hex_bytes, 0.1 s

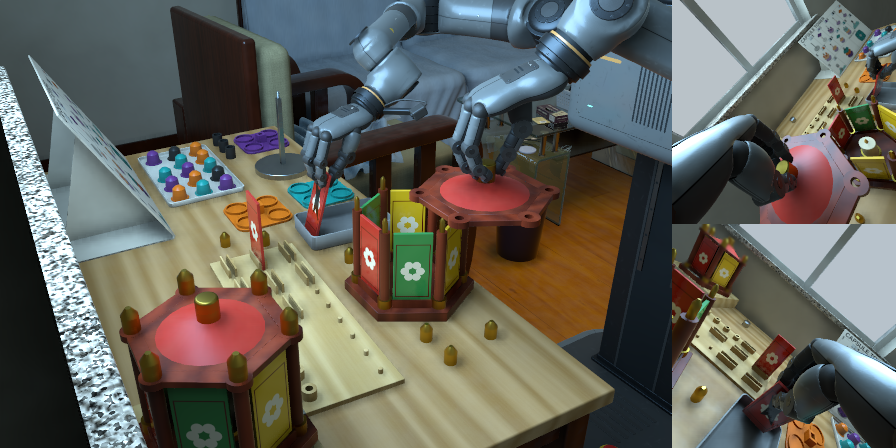R -34 510 1102, -29 94 -18, -79 -34 -51, 0, tips 17 38 123, 24 55 124, 6 52 125, -13 49 121. L 175 349 786, -7 100 -2, 100 7 5, 13, tips 16 -32 123, 25 -62 125, 6 -63 125, -13 -56 121. Base. Camera 627, -1 48 88, 100 3 0

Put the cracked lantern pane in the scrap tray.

800800800800800800FFF800800800800800800800800800800800800800800800800800800FF9800800800800800800800800800800800800800800800
